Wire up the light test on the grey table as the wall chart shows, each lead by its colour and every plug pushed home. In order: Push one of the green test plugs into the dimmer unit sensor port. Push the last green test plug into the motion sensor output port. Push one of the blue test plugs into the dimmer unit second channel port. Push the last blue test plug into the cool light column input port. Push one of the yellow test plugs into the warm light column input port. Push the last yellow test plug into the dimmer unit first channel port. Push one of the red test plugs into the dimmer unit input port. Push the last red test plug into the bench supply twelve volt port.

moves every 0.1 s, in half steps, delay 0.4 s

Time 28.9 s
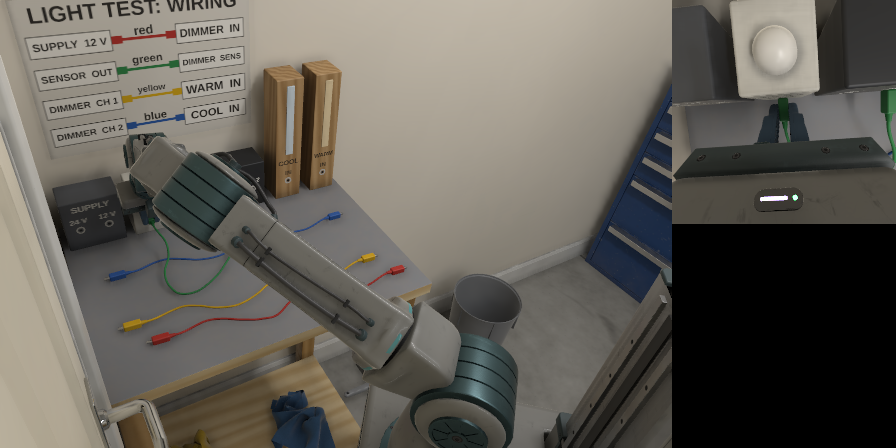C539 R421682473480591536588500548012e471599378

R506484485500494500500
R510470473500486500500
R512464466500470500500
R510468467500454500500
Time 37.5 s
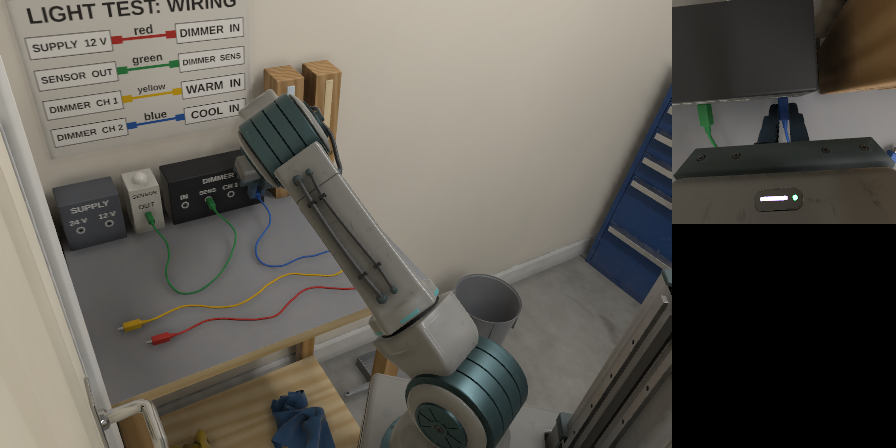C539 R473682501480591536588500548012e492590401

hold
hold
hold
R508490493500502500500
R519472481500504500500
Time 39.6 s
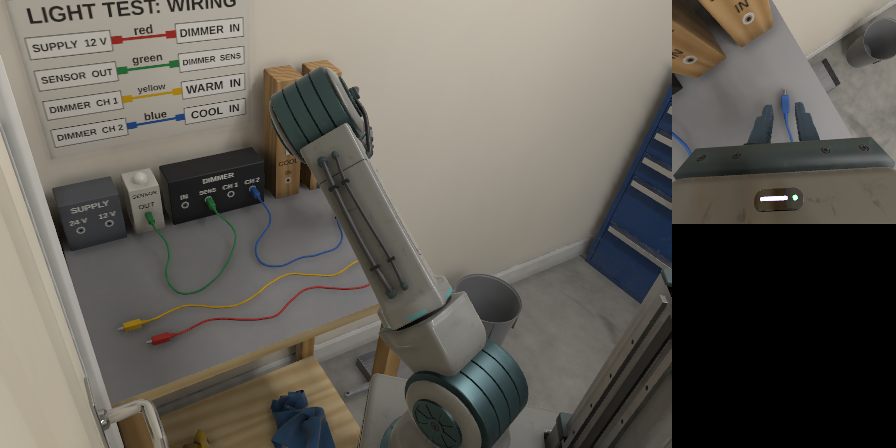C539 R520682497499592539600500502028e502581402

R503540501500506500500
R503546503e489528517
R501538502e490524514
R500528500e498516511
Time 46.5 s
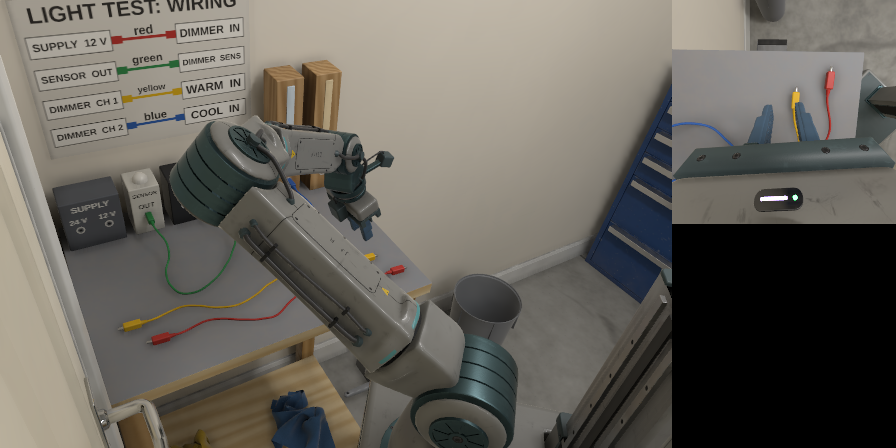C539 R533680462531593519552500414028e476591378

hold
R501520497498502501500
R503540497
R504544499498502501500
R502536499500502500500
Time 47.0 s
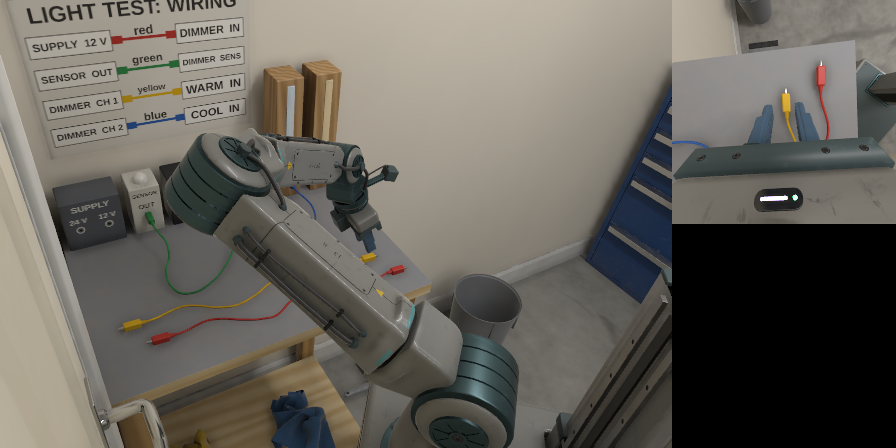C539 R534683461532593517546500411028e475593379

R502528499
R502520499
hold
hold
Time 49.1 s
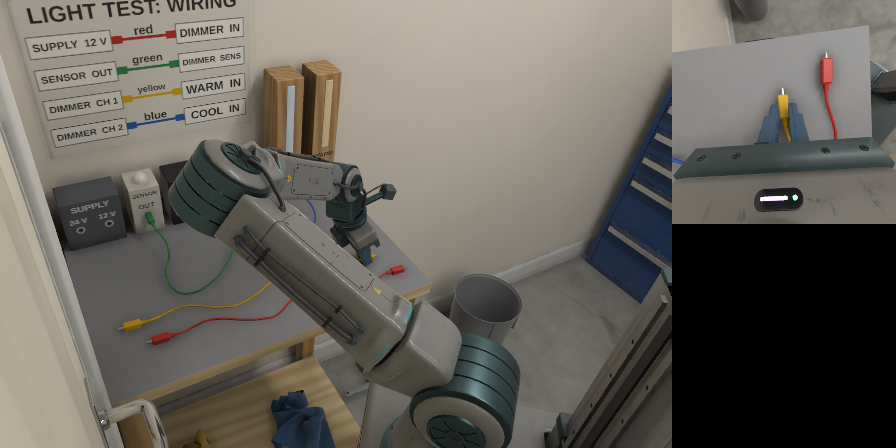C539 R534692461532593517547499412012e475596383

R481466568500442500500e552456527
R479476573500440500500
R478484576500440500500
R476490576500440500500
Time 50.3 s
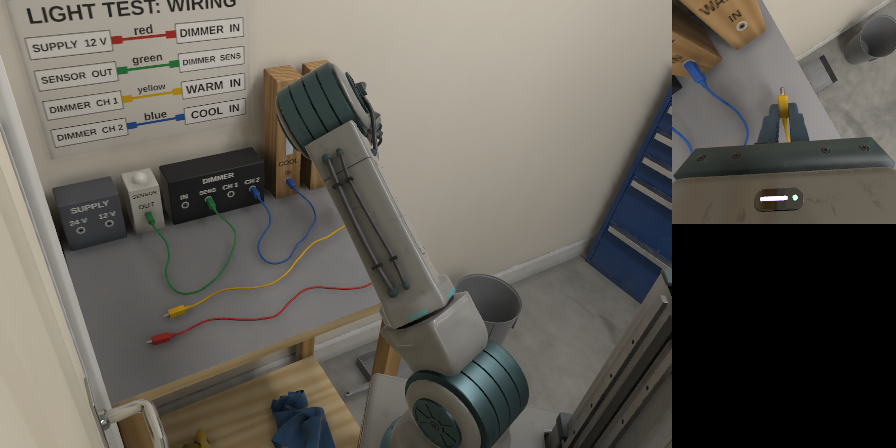C539 R522677501495593536599500514012e506581405

R481520536501482502500
R488512519
hold
R500500500
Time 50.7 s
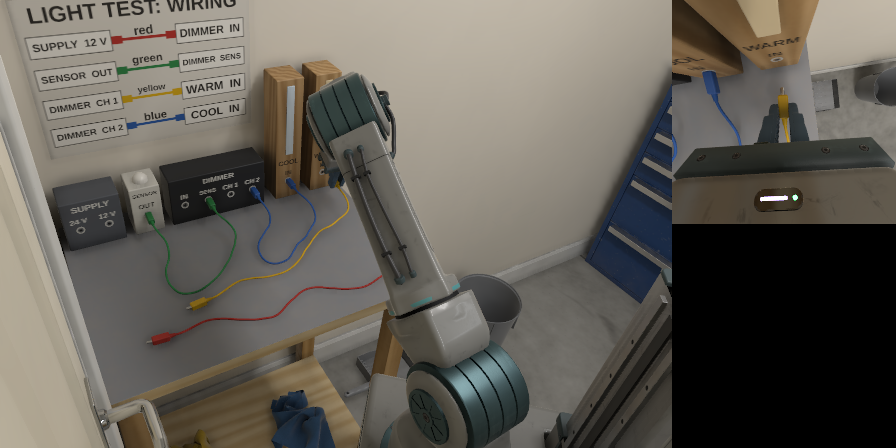C539 R518681514484594532589500545012e514589416

hold
R499500503
R495498510
R489500518499500498500
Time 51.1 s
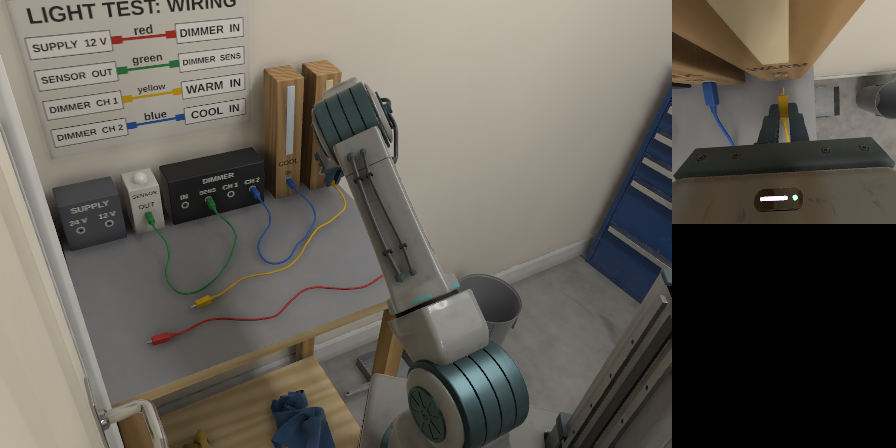C539 R516682517482593532588500548012e515592418

R488502521
R488500521
R487498524503500501500
R482502527
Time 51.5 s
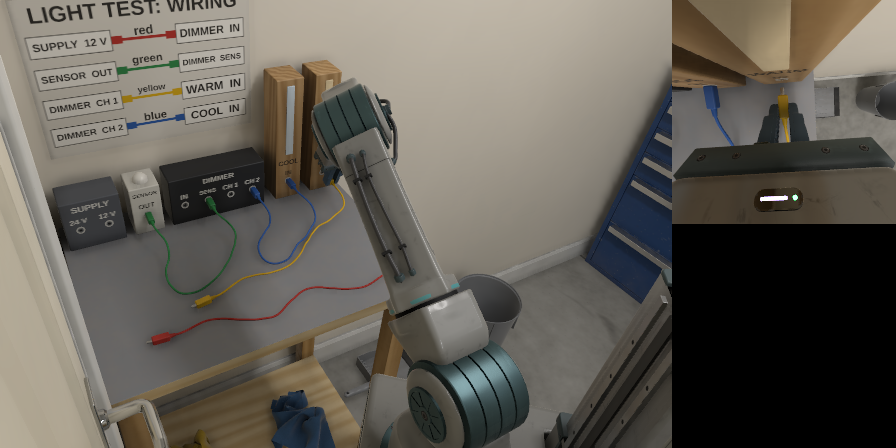C539 R515682519483593531588500548012e514594419

R483502523
R488502515
R493502509
R496502501
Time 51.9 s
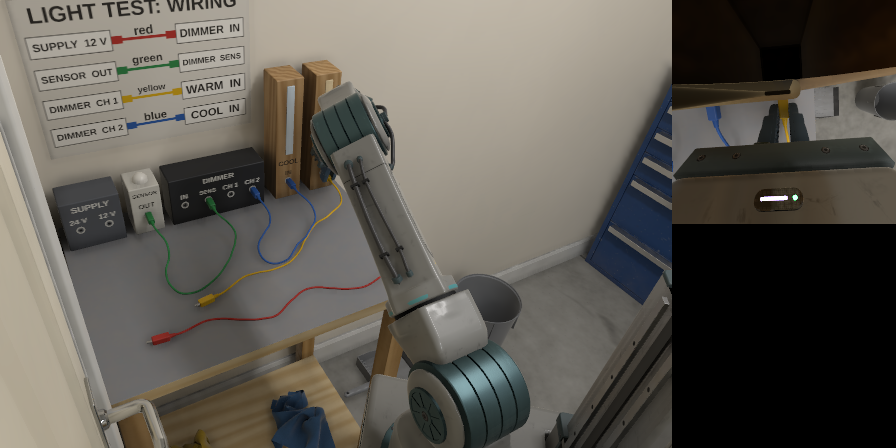C539 R514682522483594530588500548012e514598422

R497502499
hold
R496502499500498500500
hold
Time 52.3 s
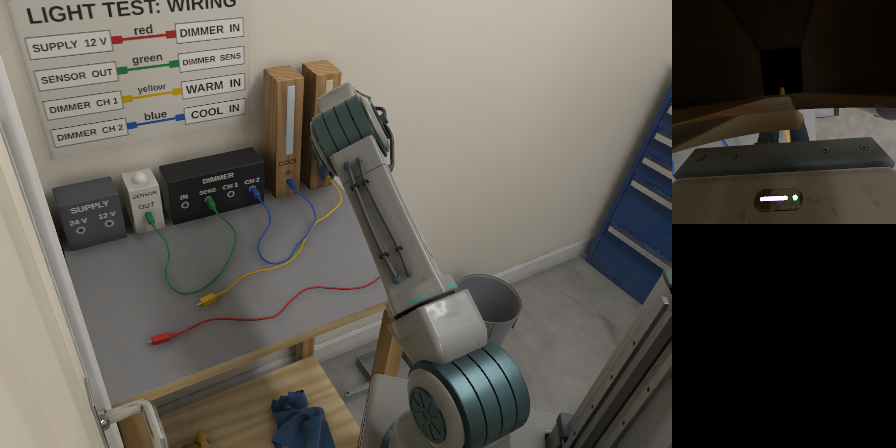C539 R514682522483594531588500548012e514598421

R496502499500498500516
hold
hold
hold
R505496496
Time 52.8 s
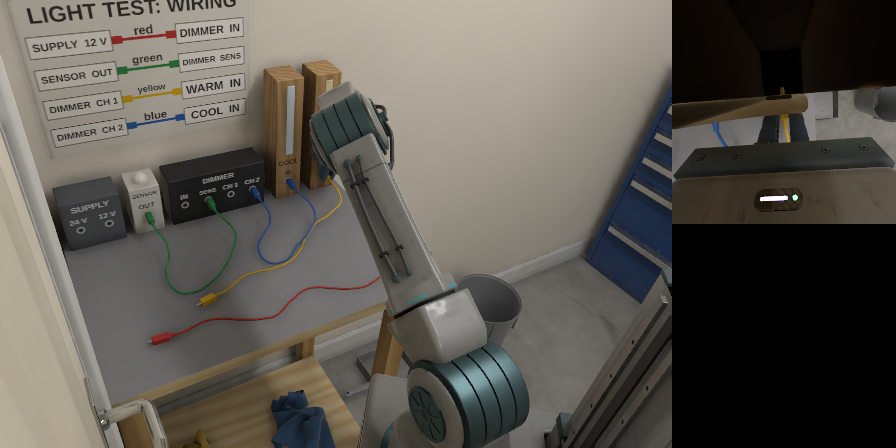C539 R513682522483593532588499548016e514597421

R506480481500496500500
R505462458500488500500
R492450427500470500500e504424452
R475450403500452500500e509414442
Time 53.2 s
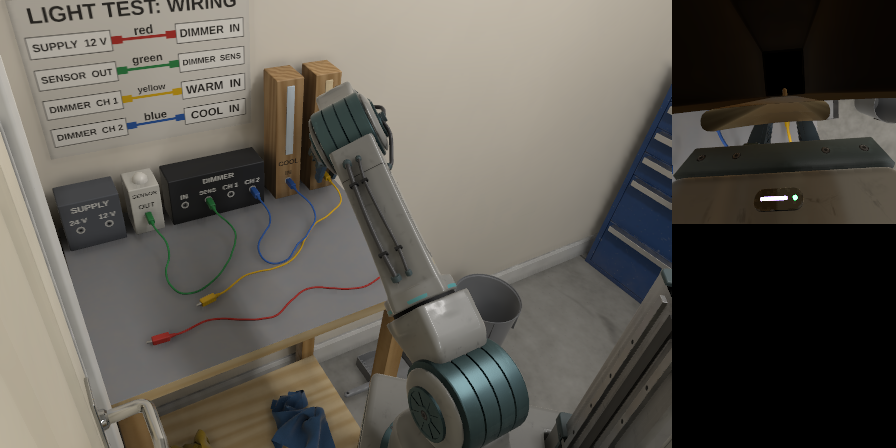C539 R513682522483593532587499549028e514597421

R458458392498444501500e513418438
R449468391498442501500e512430443
R440478389498442501500
R434486389498442501500
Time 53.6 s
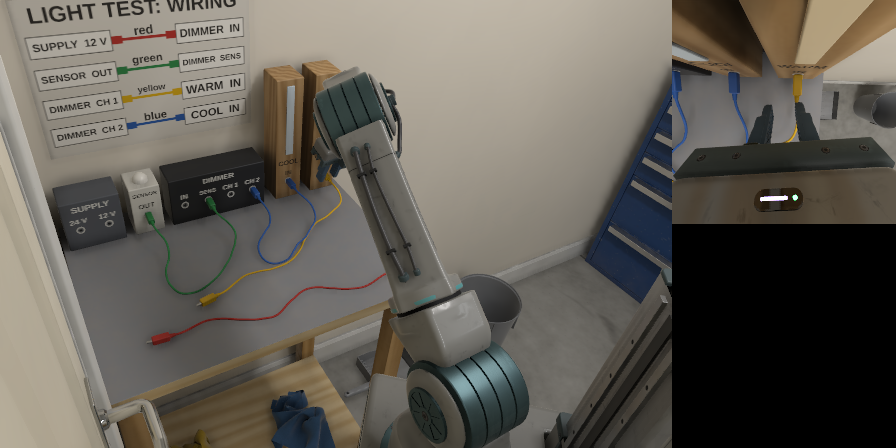C539 R511673508477593528575499566028e516582412

R433492392498440501500
R429496393498440501500
R427502394498442501500
R427506394498442501500
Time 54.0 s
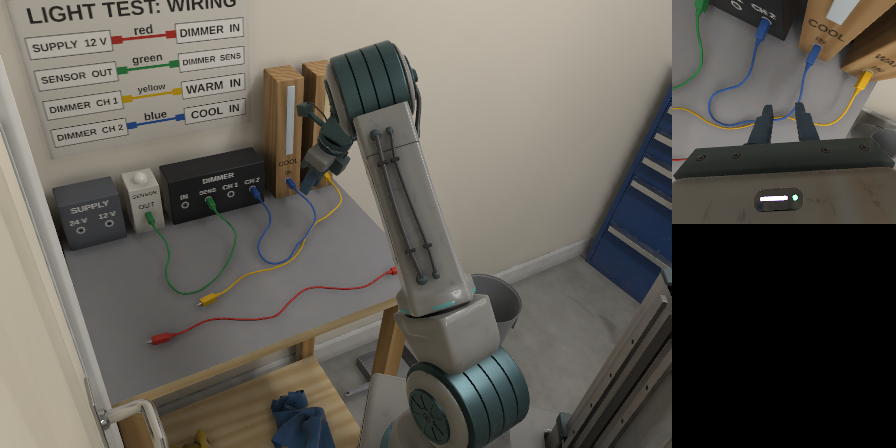C539 R499668485467593516542500591028e518569400

R428512396498440501500e484488472
R429518398500442500500
R427524398500442500500
R431532403498444501500
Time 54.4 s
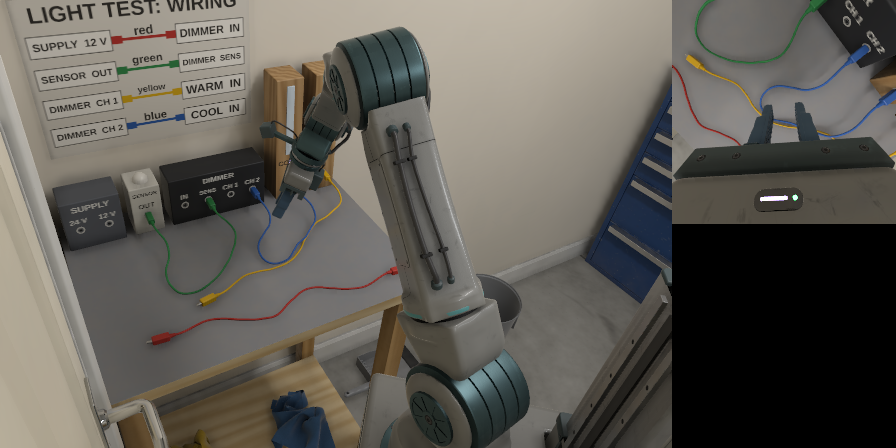C539 R484668462463593500500500600028e518563392

R439540415498448501500
R450542430498456501500
R465538447500468500500
R479534465500478500500
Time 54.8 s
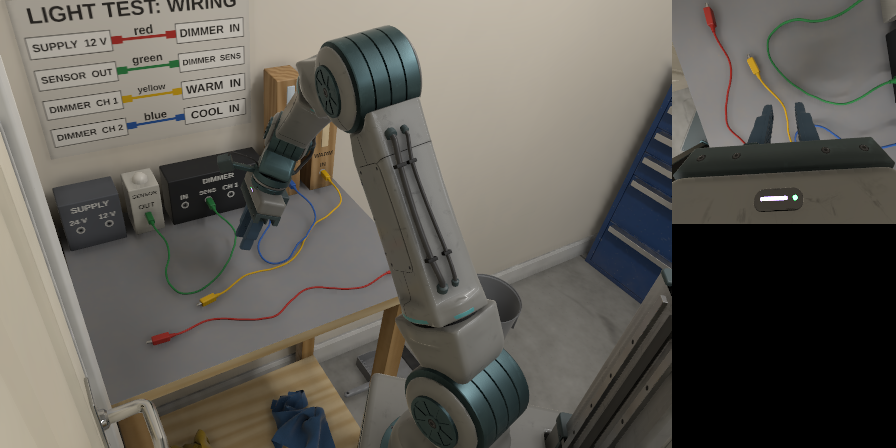C539 R468673441467593485458500591028e514562388

R490520482500488500500
hold
hold
hold
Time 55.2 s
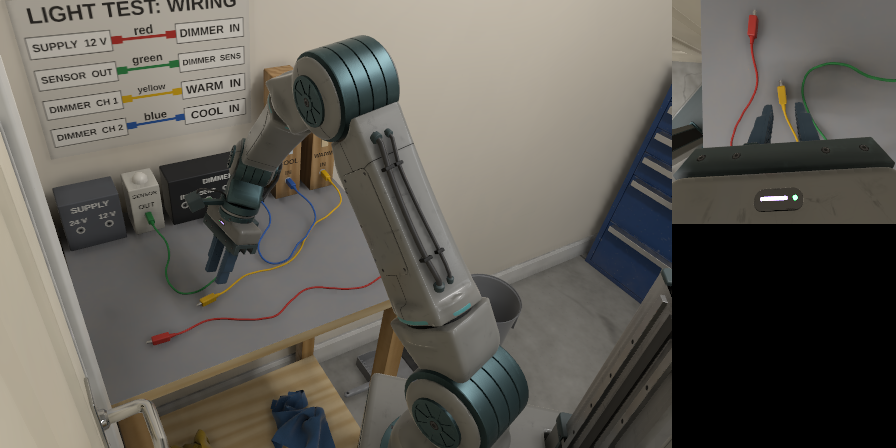C539 R460681429472593476436500577028e508566389

R496518499498500501500
R492538496499498503500
R492544496
R497536497
R499526498
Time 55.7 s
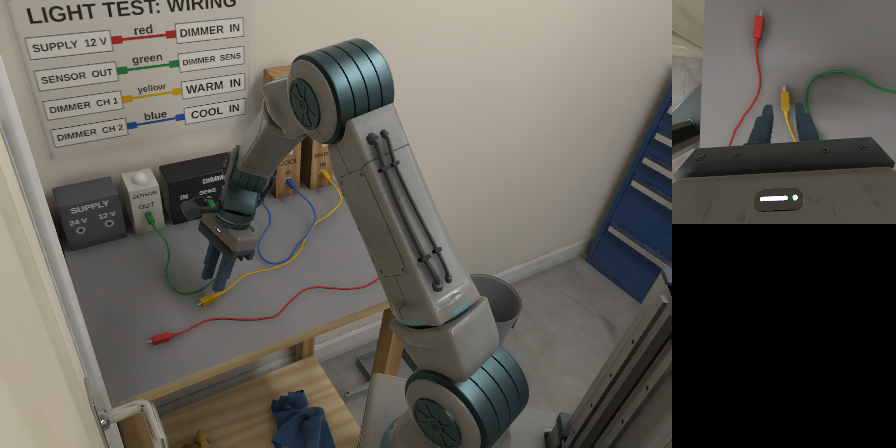C539 R460683429472593476435500576028e507567390

R500518500
R500508500
hold
hold
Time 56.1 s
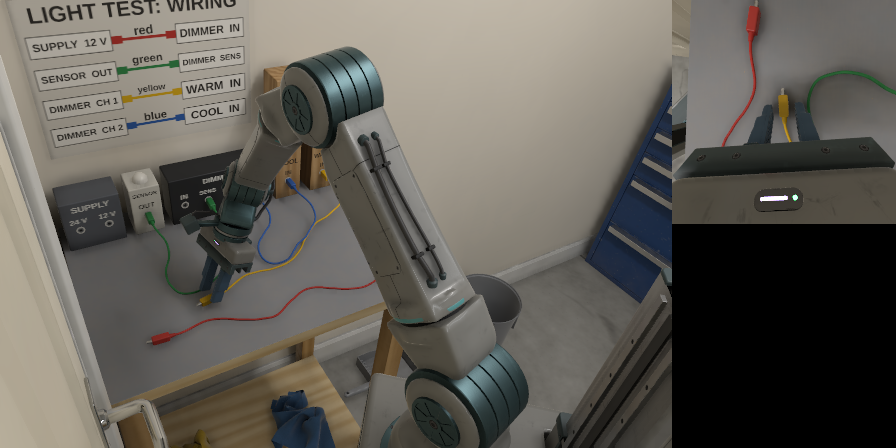C539 R458691428471593475434500575028e505571394

R500504500499500498472
hold
hold
R501504497500500500500
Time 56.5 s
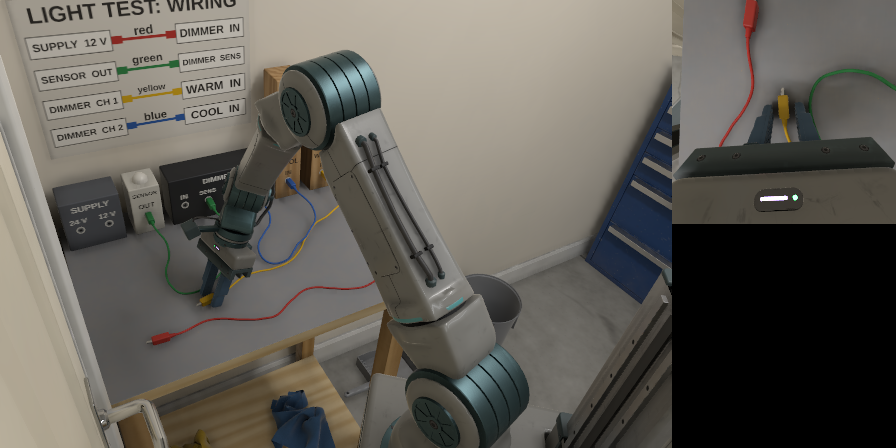C539 R458692428471592475434500575028e505571394

R502492499500504500500e498494488
R501472504500514500500
R503452514500528500500
R506444530500544500500
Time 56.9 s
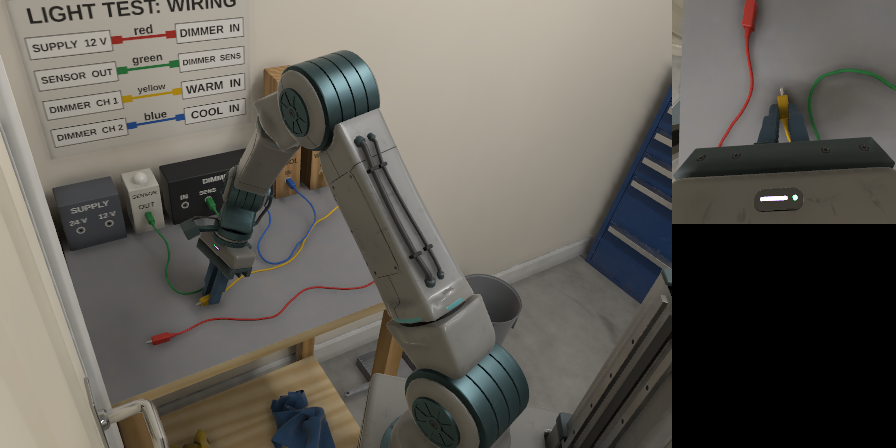C539 R458692428472593475434500575012e505571394

R510450547500554500500
R512460559500556500500
R514472565499558498500
R513478569500558500500
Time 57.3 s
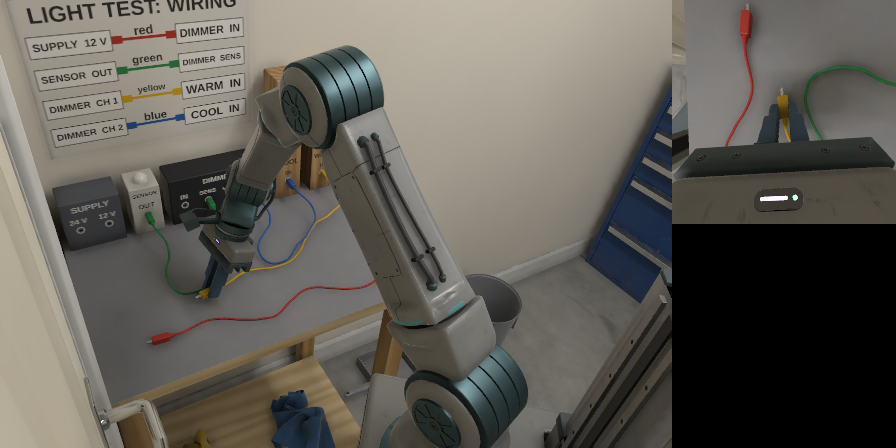C539 R459685430468593480446500584012e508566389

R514486571500558500500
R514490571500558500500
R512496572500556500500
R510498573502556499500
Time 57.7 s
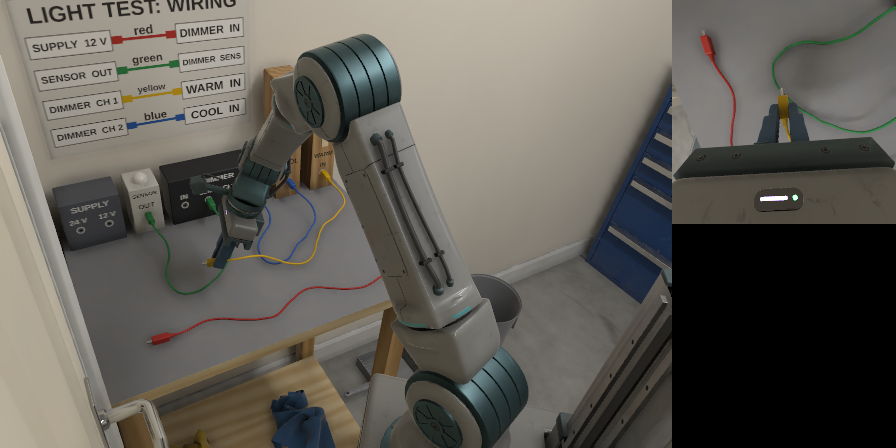C539 R462678443463593494486501599012e509564387

R510502573502558499500e465522502
R508504573500558500500
R504508573500558500500
R502512573502558499500
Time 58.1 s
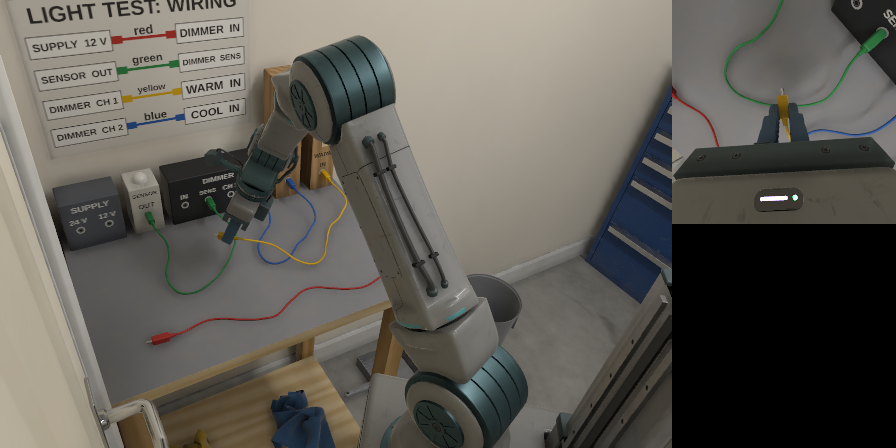C539 R465676458464593509528501596012e507567388

R498514568502554499500
R496516561502548499500
R495518553500538500500
R492518545500524500500
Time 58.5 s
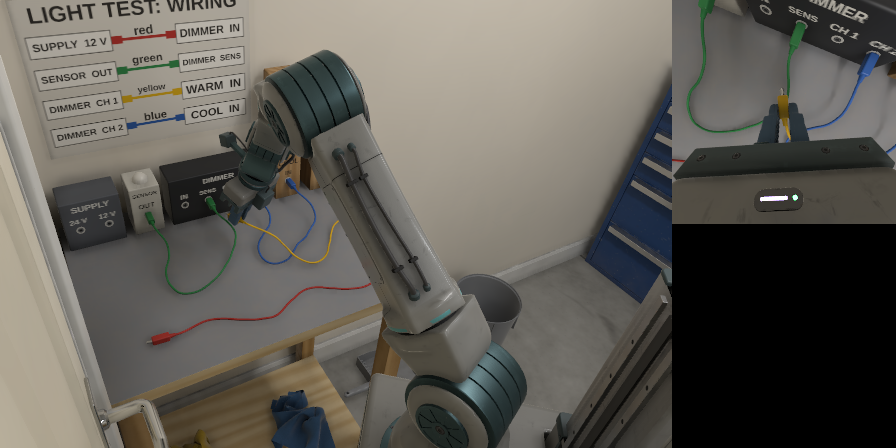C539 R466677474471593523565501576012e497574389

R494514532500512500500
R496508514
hold
hold
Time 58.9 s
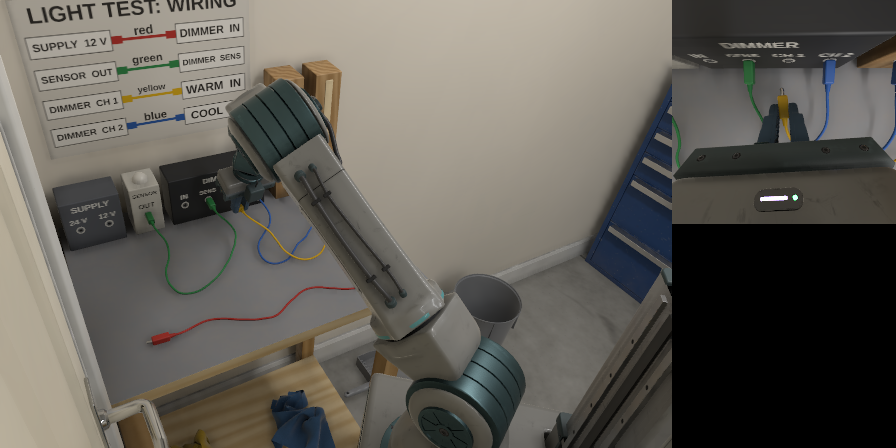C539 R465681486481593531586501551012e489584392

hold
hold
R500498500500502500500
hold
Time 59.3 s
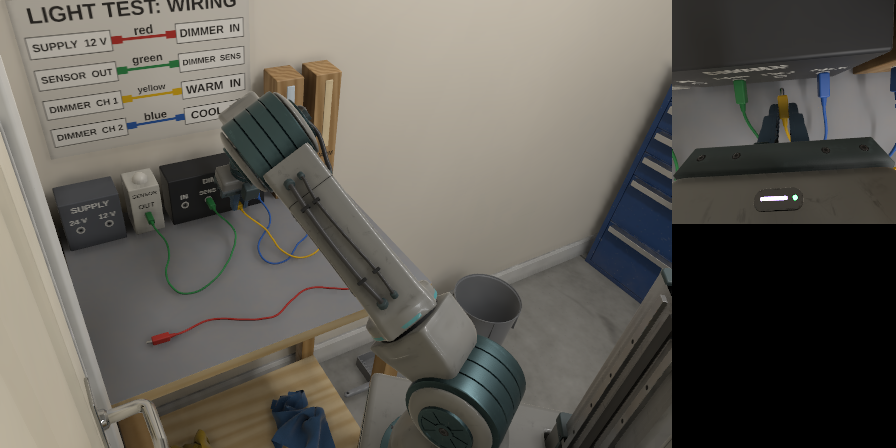C539 R465683489482593532587501549012e488586393

hold
hold
R494500508502498499500
R487500517
R486500522
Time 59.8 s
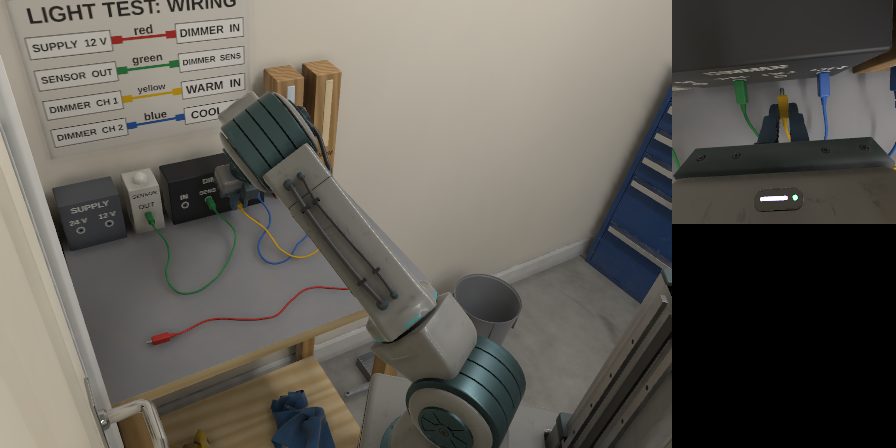C539 R465682489482593532588501548012e488586393

R488500521
R488500521
R481500526
R482500521
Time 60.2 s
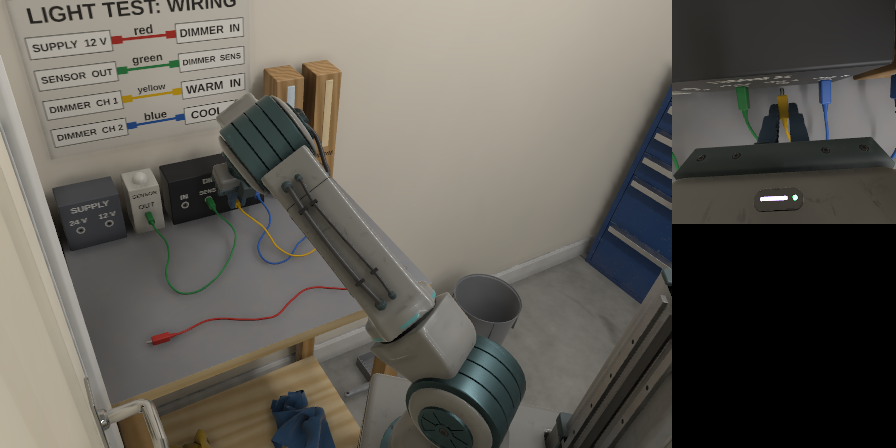C539 R463682492482593532587500549012e487589395

R489500512
R493500505
R497500499
R497500497
